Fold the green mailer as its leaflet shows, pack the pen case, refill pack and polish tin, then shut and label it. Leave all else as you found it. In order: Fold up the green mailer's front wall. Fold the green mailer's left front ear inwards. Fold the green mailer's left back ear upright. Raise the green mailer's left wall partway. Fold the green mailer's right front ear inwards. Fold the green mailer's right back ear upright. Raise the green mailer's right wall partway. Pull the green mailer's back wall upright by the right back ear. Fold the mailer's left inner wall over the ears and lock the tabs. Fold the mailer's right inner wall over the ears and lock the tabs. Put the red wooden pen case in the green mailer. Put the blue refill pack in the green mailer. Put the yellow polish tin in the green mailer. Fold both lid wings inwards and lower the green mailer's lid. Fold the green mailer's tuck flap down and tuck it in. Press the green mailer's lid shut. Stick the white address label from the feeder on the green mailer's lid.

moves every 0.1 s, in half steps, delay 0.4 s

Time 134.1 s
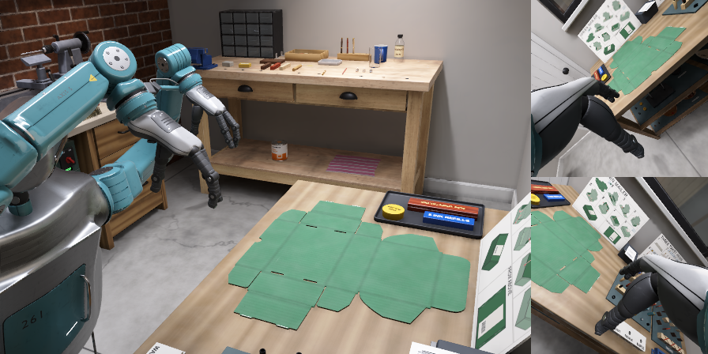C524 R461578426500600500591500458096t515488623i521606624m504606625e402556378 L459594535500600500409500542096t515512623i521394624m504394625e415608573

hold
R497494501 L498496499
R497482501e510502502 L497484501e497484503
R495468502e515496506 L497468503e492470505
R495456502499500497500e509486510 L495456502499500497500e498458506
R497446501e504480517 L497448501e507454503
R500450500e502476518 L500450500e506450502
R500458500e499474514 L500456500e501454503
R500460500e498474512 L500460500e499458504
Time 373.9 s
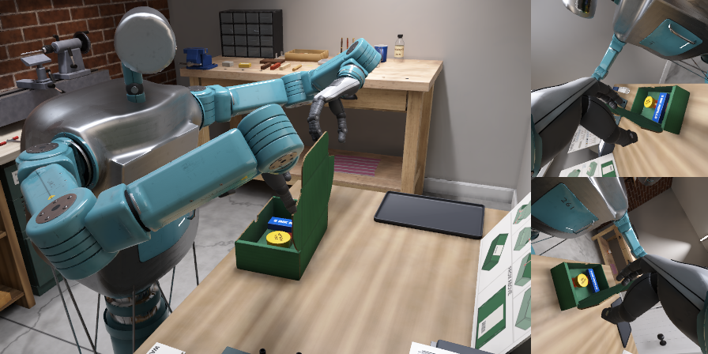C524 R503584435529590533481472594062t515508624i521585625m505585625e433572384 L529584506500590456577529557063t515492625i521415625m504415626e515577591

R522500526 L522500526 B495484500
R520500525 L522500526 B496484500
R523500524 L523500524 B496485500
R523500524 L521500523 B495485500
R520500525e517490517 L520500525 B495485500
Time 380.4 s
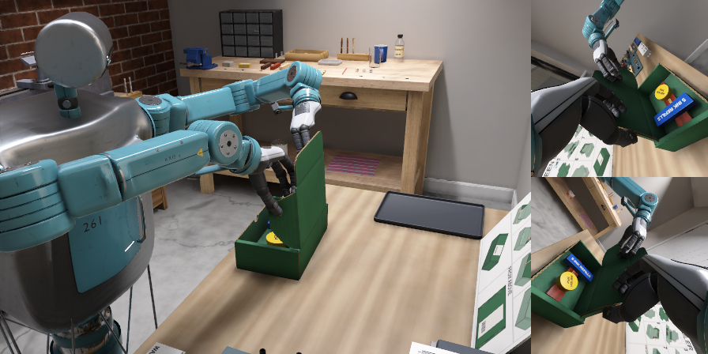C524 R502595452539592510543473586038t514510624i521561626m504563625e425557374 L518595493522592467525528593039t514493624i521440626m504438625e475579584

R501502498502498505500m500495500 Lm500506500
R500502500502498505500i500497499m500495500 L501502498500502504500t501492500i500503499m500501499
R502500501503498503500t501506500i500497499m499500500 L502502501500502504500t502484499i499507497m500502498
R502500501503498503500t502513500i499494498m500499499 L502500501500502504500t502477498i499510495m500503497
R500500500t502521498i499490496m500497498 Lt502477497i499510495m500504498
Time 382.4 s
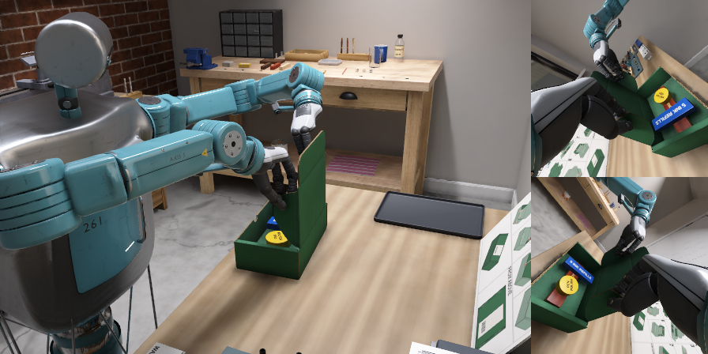C524 R503596454536593510550472582000t515527624i520541622m504543623e427557376 L517596491519593468519529594000t516473624i520459622m505458623e476579583

R464512505492472476500e484516470 L470514521488528476500
R459520506490466470500 L467522524487534472500
R459526506488468470500 L467526524489532468500
R460532508488474470500 L468532522489526468500
R464538510489480468500 L469538518486520469500
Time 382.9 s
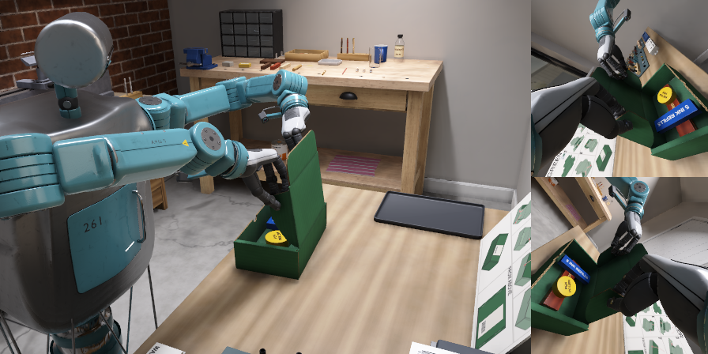C524 R499597456547588508548466581000t515528624i520541622m504542623e423549376 L513597492529588462519534592000t516472624i520458622m505458623e469578589

R469540509490484466500 L471542514486516469500
R473542509490488466500t502517495i499490495 L476542512484512468500
R478542507490492464500 L481544510483510467500
R484540507492494465500 L484542507484508468500e473516513
R490534505493494469500e493556497 L488534504487506472500t503484496i499512494e477536508
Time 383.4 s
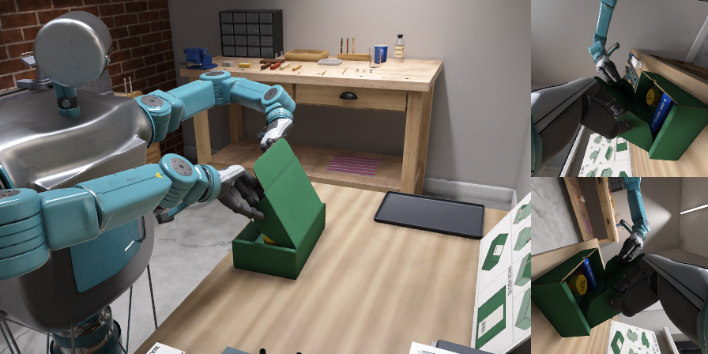C524 R490604458568572513517467593000t514528624i520542623m504543623e420562367 L505604497542572445549533580000t515472624i520458622m505458623e456575597

R492526503495496474500e486564499 L492528503488506476500e480544507
R497518503496496483500e486558499 L496520500491504486500e490534503
R500510500498498493500e494528500
R502502501e498504499 L499504497
Rt504517496
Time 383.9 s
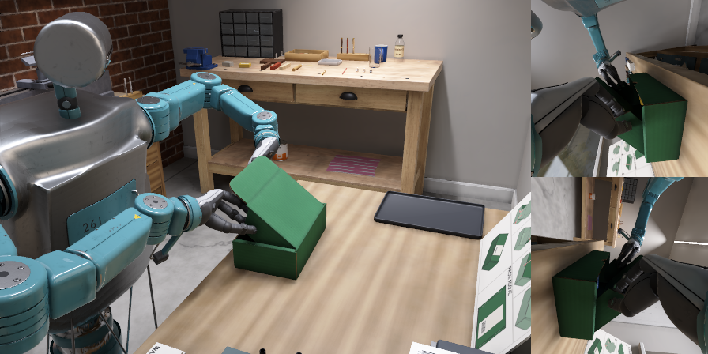C524 R485612459586550512502473596000t513527623i521542623m504543623e418584363 L500613500556550434563527573000t514473624i520458623m505457623e447577602

hold
Lt503488497i499509495m500502499
L500502500t501496499i500503498m500501499
Rt505518495 L501502503t500501500i500499500m500499500
L503502503t500502500i500499501m500499500e501506498
L503502503500502500500t500502500i500498501m500498500e500510500
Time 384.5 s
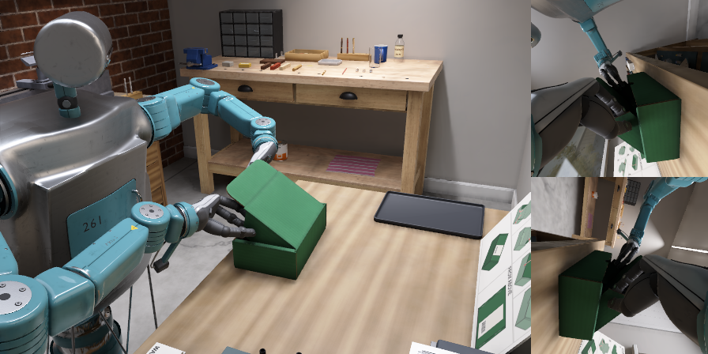C524 R484614460588545512500474596000t513527624i521542623m504543623e416592363 L500614500558545432564526572000t514473624i520458623m505457623e445581602

L503502503t500502500i500498501m500497500
L499498502500502500500t501505500i500493501m500492500
L492492505495508502500t502509500i500481502m500482502
Re499502502 L481486510492514503500t502515500i500474502m500479502e486516503
Rt506517495i498489494 L478482517488518504500t501516500i500474501m500479501e482524502
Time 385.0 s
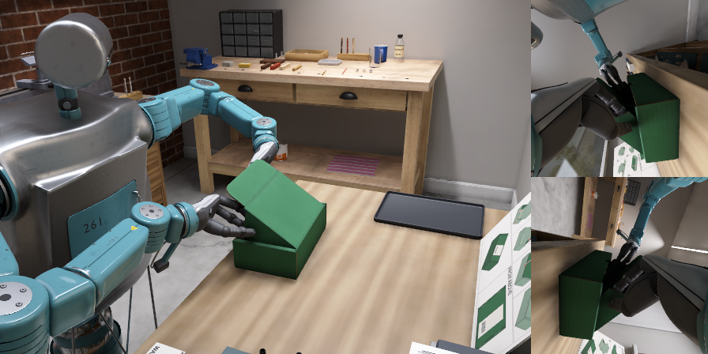C524 R484614460588545512500474597000t513528624i521542623m504543623e417592363 L500614500557546431565527571004t513475624i520456623m504456624e445583602

L481482521485522505500t500515500i500478500m500481500e489528500
L494488536485522505500t500515500i500480499m500480500e496540494
L511494554487522506500t500515500i500481500m500480501e498546493
L527500568490516505500t500512499i500484500m500481500e504540491
L536502572495508507500t500506499m500487500e510526491
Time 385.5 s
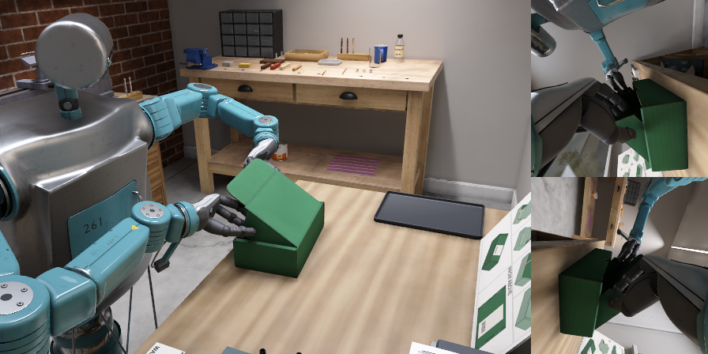C524 R485614460588545512500474597000t513528623i521542623m504544624e417592363 L497611502549543424570532564043t515490624i521431626m504433625e442586603

L535502544502494527500t500501500e508512495
Rt507516496m501495497 L531498508508480550500t500498501e504498500
L529496492511472560500t500496501
L530496490511470560500t500495501
L530496490511470560500
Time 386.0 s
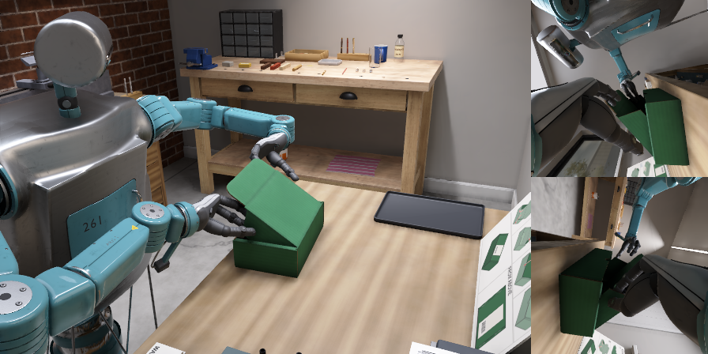C524 R485614460588545512500474597000t514529623i520542623m504544624e416592363 L500610517534536413578541548091t515510624i521403626m504404626e442595601

L530496490511472560500
L530496490511472560500
L530496490511472560500
L531498491511472560500
L531498491511472560500
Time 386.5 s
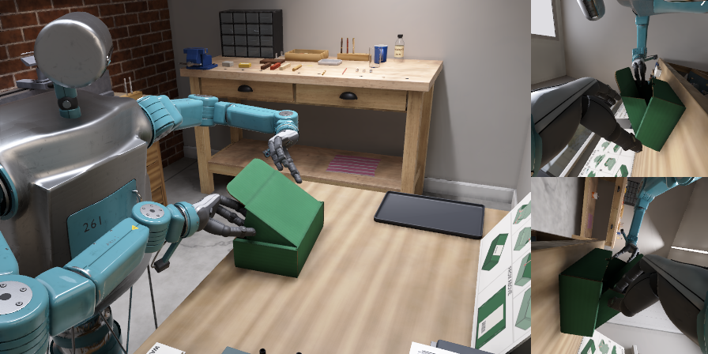C524 R485614460588545512500474597000t514529623i520542623m504544624e416592363 L508610517528560425535566566088t515505625i521402626m504402626e444592601

L531498491510470562500
L531500491510470562500
L531500491511472560500
L531500491511472560500
L531500491511472560500
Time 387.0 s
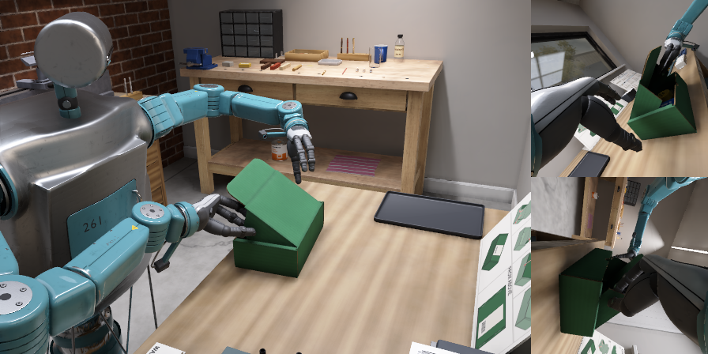C524 R485614460588545512500474597000t514529623i520542623m504544624e416592363 L515610515505578438479562576088t515505625i521402625m504402626e450584600

L531502491510470562500
L531502491510470562500
L530504490511472560500
Rt508515496 L525502480511472560500e545474468
L516502463511470560500e547472462
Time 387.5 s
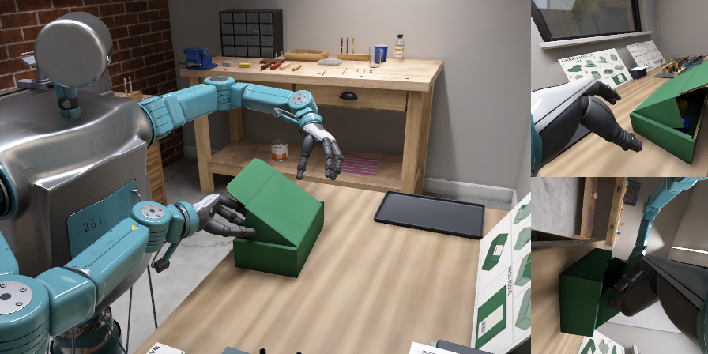C524 R485614460588545512500474597000t514529623i520542623m504544624e416592363 L522610513475579444432527568088t515505625i521402625m504402626e460578596

L502500439511470560500e546470458
L488502420510472557500
L474508419507480543500
L461516429504488527500
L461518446
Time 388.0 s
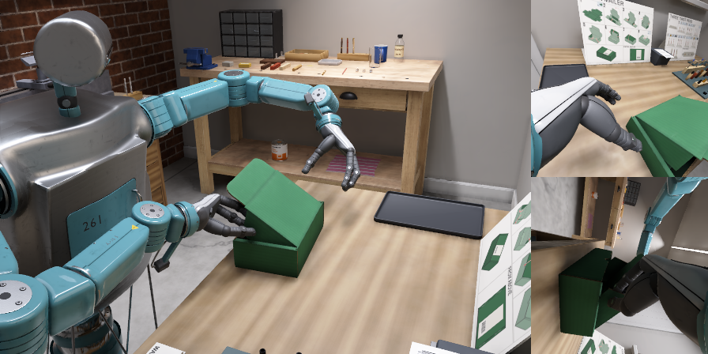C524 R485614460588545512500474597000t514528623i520542623m504544624e416591363 L528610507449563441415476547088t515505625i521402625m504402626e472573587

L469514464501498503500
L483508483
L495504496
hold
hold
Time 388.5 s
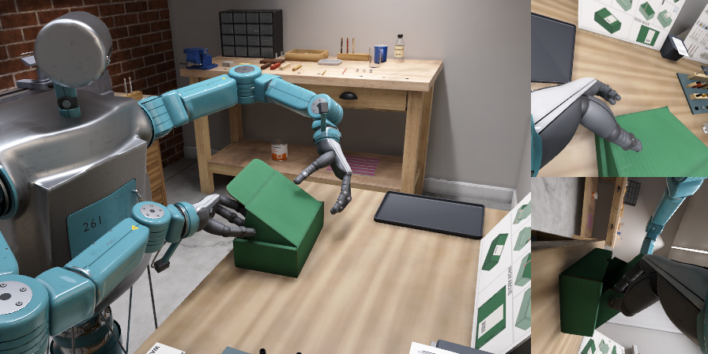C524 R485614460588545512500474597000t514528623i520542623m504544624e416592363 L521612488440548436422445532088t515505625i521402625m504402626e479569579

R501502498t506511497i499491495m500496497 L500500500
R501502496t502504499i500497498m500498499
Rt500499500i500501500m500501500
R501502496t500499500i500501500
Rt501498500i500501500m500502500
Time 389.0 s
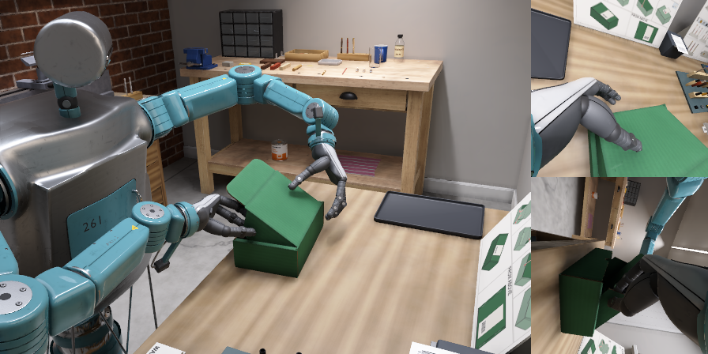C524 R485614460588545512500474597000t514528623i520542623m504544624e416592363 L518613486440548436422445531088t515505625i521402625m504402626e479569579

R499498497502498501500t501497500i500502500m500502500
R489492502504494500500t501494500i500508500m500508500
R477484504508488497500i501518501m501513500
R471482504511482494500t500499501i500518502m500513500
R471482497515478495500t500503501i500512502m500511501
